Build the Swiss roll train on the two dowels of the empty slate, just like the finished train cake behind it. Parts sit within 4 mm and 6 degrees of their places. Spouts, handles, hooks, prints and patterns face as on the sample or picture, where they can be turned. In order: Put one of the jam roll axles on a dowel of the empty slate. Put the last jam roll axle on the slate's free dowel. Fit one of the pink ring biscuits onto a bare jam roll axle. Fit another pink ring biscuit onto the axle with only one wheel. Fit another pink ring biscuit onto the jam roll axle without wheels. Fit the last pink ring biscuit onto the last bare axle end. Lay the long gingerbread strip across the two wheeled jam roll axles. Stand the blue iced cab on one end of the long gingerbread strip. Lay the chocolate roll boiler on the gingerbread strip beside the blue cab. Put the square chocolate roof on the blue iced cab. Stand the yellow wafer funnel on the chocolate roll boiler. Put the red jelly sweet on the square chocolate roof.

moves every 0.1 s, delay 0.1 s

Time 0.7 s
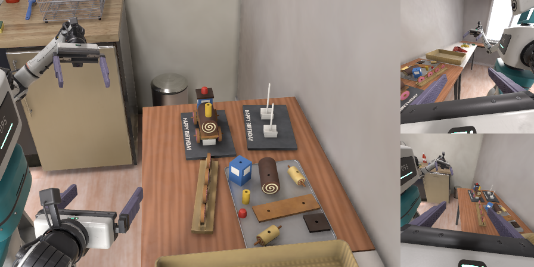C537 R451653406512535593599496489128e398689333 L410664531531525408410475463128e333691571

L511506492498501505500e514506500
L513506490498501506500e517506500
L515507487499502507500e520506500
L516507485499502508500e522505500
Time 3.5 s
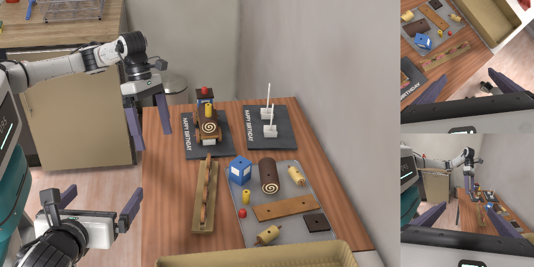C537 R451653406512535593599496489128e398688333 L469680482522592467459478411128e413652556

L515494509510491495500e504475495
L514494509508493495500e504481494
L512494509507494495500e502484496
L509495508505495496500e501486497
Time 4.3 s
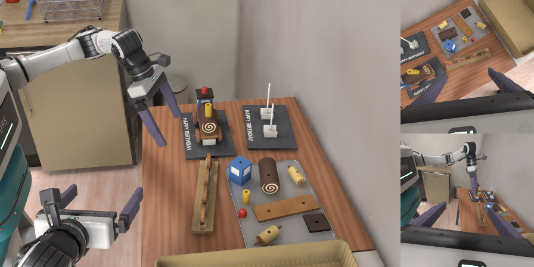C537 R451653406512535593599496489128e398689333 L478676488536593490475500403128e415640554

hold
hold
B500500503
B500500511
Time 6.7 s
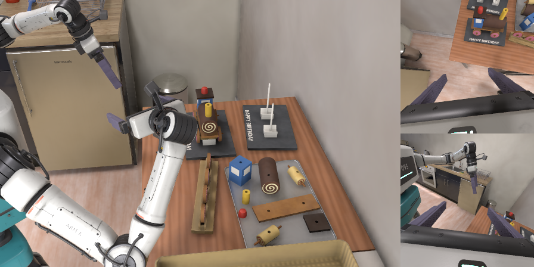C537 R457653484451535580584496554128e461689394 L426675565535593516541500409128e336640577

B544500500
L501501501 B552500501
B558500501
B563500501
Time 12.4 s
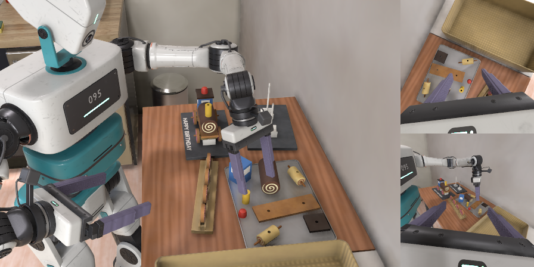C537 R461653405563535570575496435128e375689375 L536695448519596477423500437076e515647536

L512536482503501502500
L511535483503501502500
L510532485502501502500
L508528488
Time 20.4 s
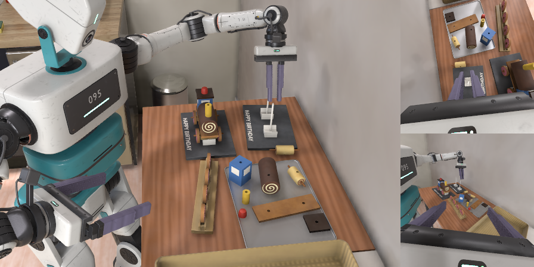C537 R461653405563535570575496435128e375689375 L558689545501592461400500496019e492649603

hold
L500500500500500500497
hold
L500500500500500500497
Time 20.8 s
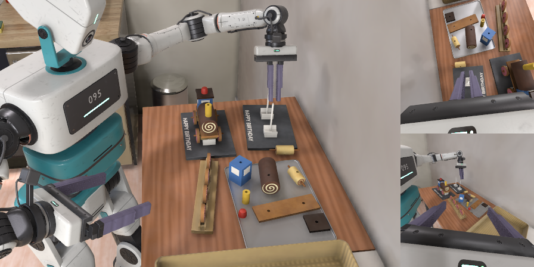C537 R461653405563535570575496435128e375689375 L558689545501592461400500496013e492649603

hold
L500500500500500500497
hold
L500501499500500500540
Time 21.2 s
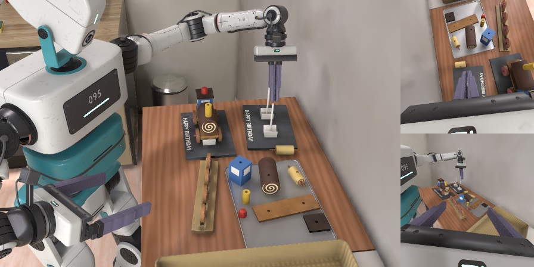C537 R461653405563535570575496435128e375689375 L558689545501592461400500496004e492649603

L502507496501500500540
L505513493501501500540
L507517491502501500540
L507519490502501500540
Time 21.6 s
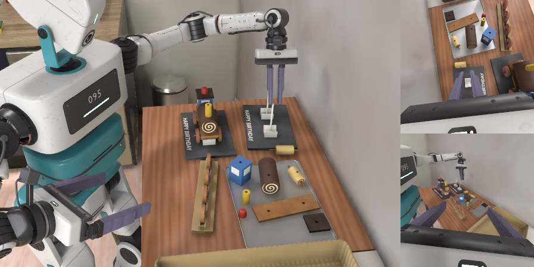C537 R461653405563535570575496435128e375689375 L559692543501593463400500497040e494650601

L509524486503501500526
L511530484503501500500
L512533482503501500500
L511533484503501499500
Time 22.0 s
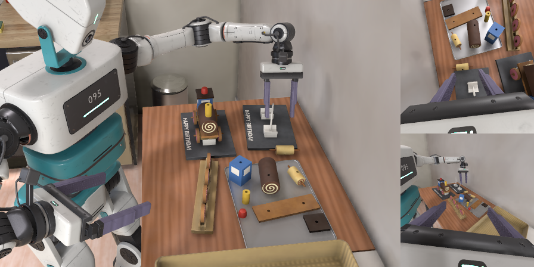C537 R461653405563535570575496435128e375689375 L563704537500594467400499498070e499653594

L510529485503501499500
L508525488503501500500
L506519492502501500500
L503513496
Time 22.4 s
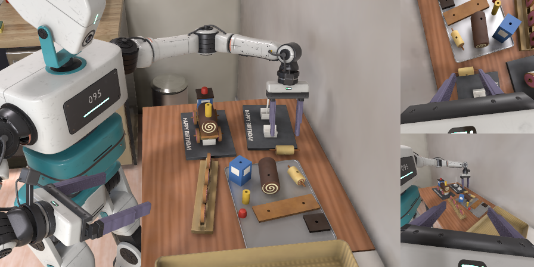C537 R461653405563535570575496435128e375689375 L567716531499596471400499500070e503657588

L501506499
hold
hold
L500504499
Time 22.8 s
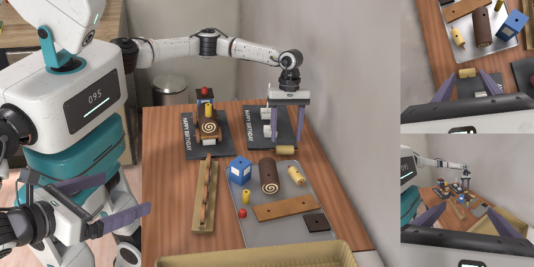C537 R461653405563535570575496435128e375689375 L568718530500596471400500500070e503657588

L500509499
L500515499
L500517500500500500497
L501514500
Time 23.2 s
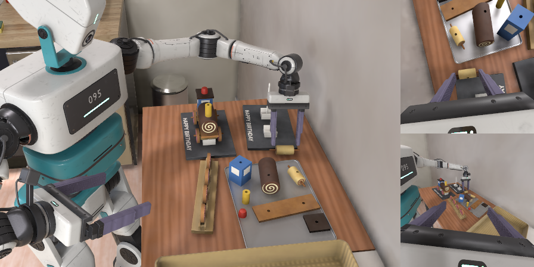C537 R461653405563535570575496435128e375689375 L568724530500596471400500500070e503659588

L500509500
L500505500
hold
L500500501500500500497
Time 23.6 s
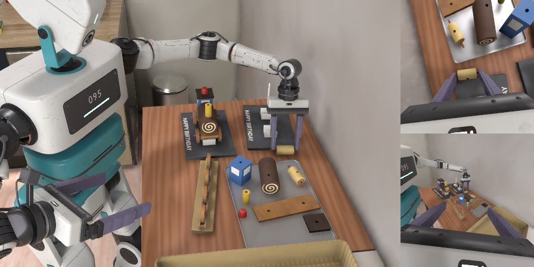C537 R461653405563535570575496435128e375689375 L568727530500596471400500500067e503660587

L500499500
L500499500500500500497
hold
L500500500500500500497
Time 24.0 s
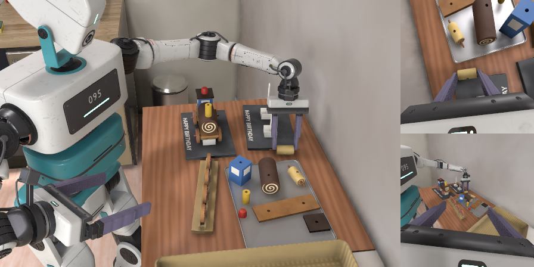C537 R461653405563535570575496435128e375689375 L568727530500596471400500500061e503660587

hold
L500500500500500500497
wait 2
L500500500500500500496
L500500500500500500509
L500501500500500500497
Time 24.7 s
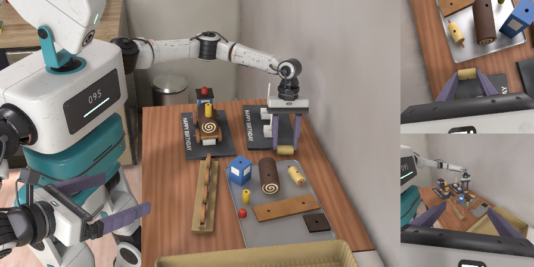C537 R461653405563535570575496435128e375689375 L568726530500596471400500500055e503660587

L500501500500500500496
L500501500500500500509
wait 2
L500500500501500500497
L500500500500500500509
hold
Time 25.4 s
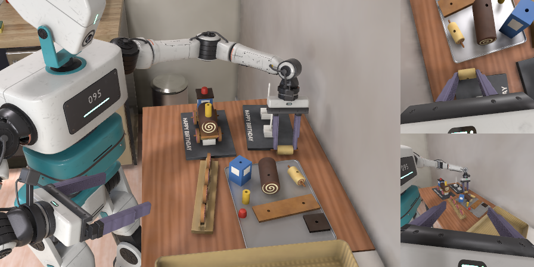C537 R461653405563535570575496435128e375689375 L568727530500596472400500500054e503660587

L500500500500500500500
L500500500500500500497
L500500500500500500496
L501500500500500500509
hold
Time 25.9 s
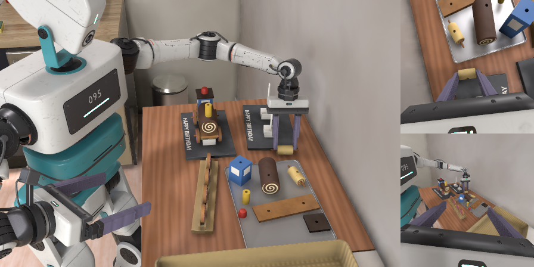C537 R461653405563535570575496435128e375689375 L568727530500596471400500500053e503660587

L500500500
L500500500500500500497
hold
L500500500
L500500500500500500509
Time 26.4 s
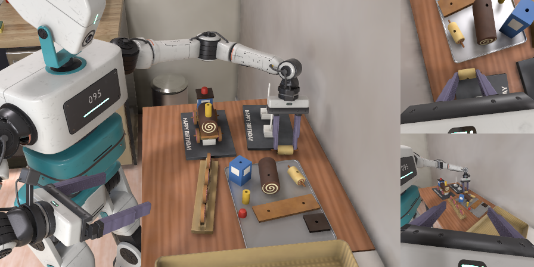C537 R461653405563535570575496435128e375689375 L568727530500596471400500500052e503660587

L500500500500500500497
L500500500500500500496
L500500500500500500509
L500500500500500500509
hold
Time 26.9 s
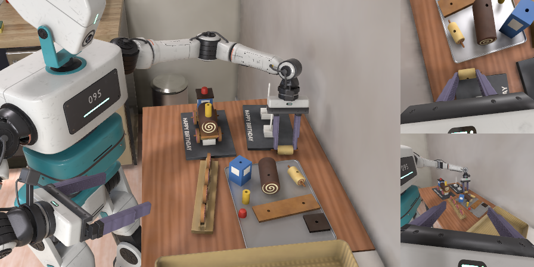C537 R461653405563535570575496435128e375689375 L568727530500596471400500500052e503660587

hold
L500500500500500500497
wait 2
L500500500500500500496
L500500500500500500509
hold
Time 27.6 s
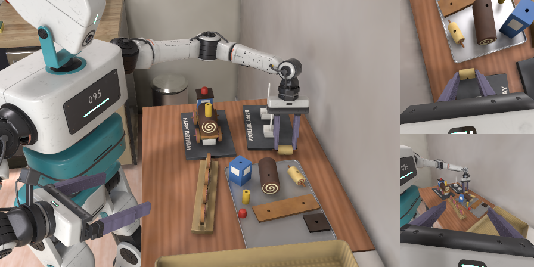C537 R461653405563535570575496435128e375689375 L568726530500596471400500500047e503660587

L500500500500500500497
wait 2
L500497500
L500493500
L500488499
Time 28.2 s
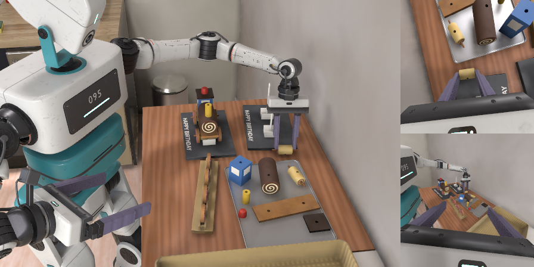C537 R461653405563535570575496435128e375689375 L568725530500596471400500500048e503659587

L500486499500500500496
L500488499500500500509
L500491499
L500495499500500500497
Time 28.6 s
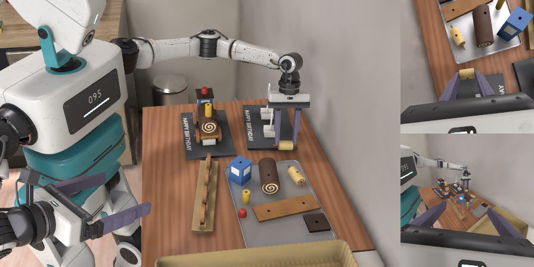C537 R461653405563535570575496435128e375689375 L568720529500596471400500500046e503658587

L500498500500500500509
hold
L500500500500500500509
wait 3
L500495500
L499487501501500500500
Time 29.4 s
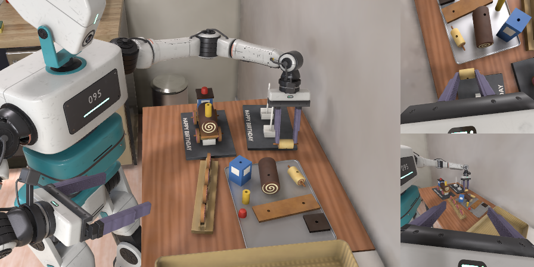C537 R461653405563535570575496435128e375689375 L568719529500596471400500500047e503658587

L498478504505500500500
L497471507509501500500
L496471511514500500500
L494475515518500500500
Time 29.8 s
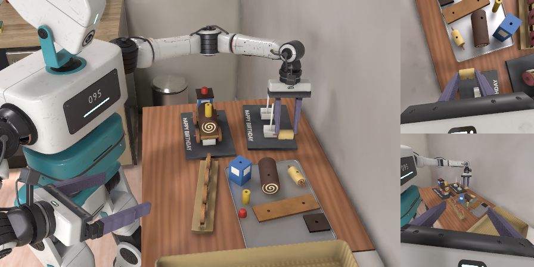C537 R461653405563535570575496435128e375689375 L567708532500599483400500500048e505653585

L494479516520500500500
L494481516520500500500
L494483516520500500500
Re500500500 L493484516519500500500e506484487
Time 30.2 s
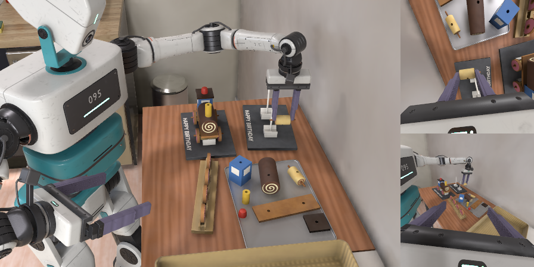C537 R461653405563535570575496435128e375689375 L564699540500599513400500501048e508649579

L493484515519500500500e505478487
L494484516519500500500e505479486
L494485516519500500500e504480486
L494486515519501500500e502474486
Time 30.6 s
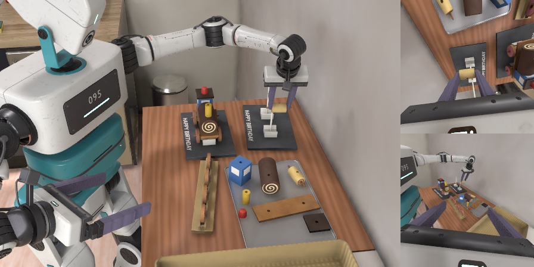C537 R461653405563535570575496435128e375689375 L561692546500591541400500501048e510640574

L494487515519500500500e501471484
L494488514518500500500e500474484
L495495511513500500500e501486488
L497502507507500500500e501496494
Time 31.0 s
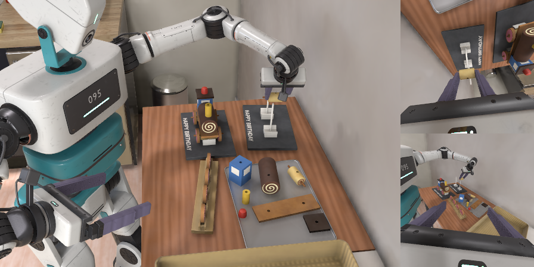C537 R461653405563535570575496435128e375689375 L559688552501578562400500501048e510630568

L499505503503500500500e501499496
Le500496497
hold
hold
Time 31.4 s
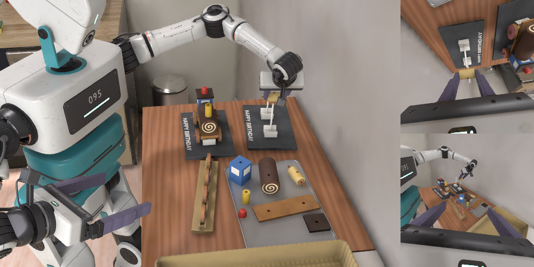C537 R461653405563535570575496435128e375689375 L558689553501577564400500501047e510628567

L500501500
hold
L500501500
L499503500500499500500
L499506500
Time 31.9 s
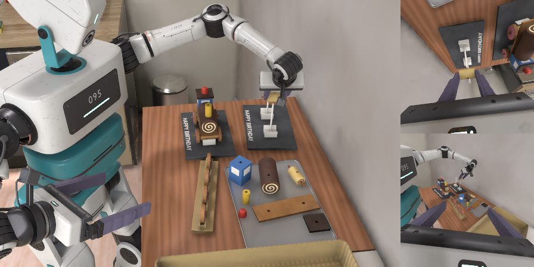C537 R461653405563535570575496435128e375689375 L558690553501577564400500501047e510629567

L500507500e501498496
L500507500501500500500e500496496
L500509500e501499497
L500513500
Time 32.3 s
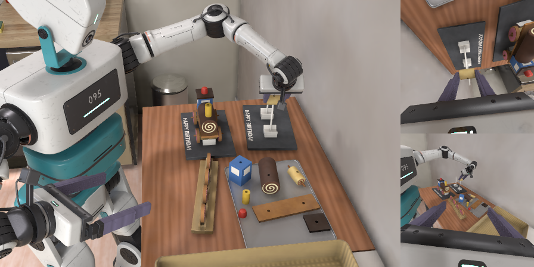C537 R461653405563535570575496435128e375688375 L558693553500576565400500500047e511628566

L500518500
L500523500
L500525500
L500525500
